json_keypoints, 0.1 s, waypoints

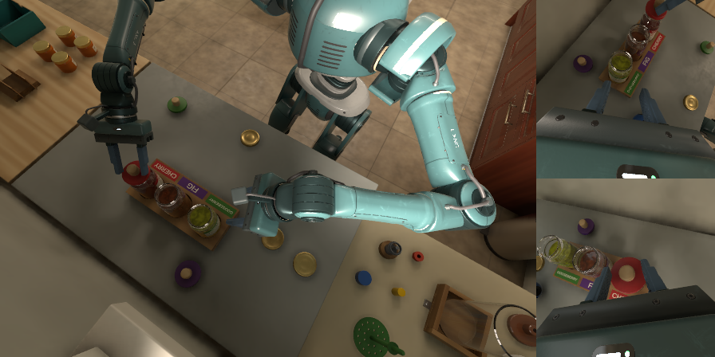R 653 -85 1015, 47 47 -75, 71 -70 1, 52. L 531 179 1060, 38 -52 -76, -81 -58 0, 51. Base. Camera 594 319 1571, -29 -26 -92, -73 68 4
{"right": {"points": [596.8, -141.3, 1104.8, 627.7, -59.6, 1014.9, 679.2, -110.1, 1015.6]}, "left": {"points": [486.3, 241.6, 1152.2, 502.6, 158.0, 1060.5, 560.3, 199.4, 1060.5]}, "base": [0.0, 0.0, 0.000]}

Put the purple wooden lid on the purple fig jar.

{"right": {"points": [579.2, -156.9, 1148.8, 609.4, -75.1, 1058.9, 661.1, -125.3, 1059.4]}, "left": {"points": [537.9, 243.5, 1138.4, 569.1, 158.8, 1051.7, 620.9, 207.4, 1052.0]}}
